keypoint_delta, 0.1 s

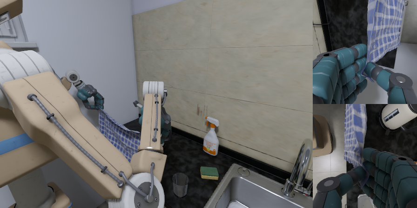R -24 384 621, -4 92 38, 67 -26 70, 0, tips 0 -11 179, 43 6 183, 14 6 183, -14 6 183, -43 6 183. L -441 373 1026, 31 89 35, -61 46 -65, 0, tips 0 11 180, 43 -6 184, 14 -6 184, -14 -6 184, -43 -6 184. Camera 1515, -1 34 94, 100 3 0

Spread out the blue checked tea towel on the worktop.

R509498516510500499510499499t500524487i500489494m500489494r500489494l500489494 L513496514502500503502499502t500473486i500512494m500512494r500512494l500512494
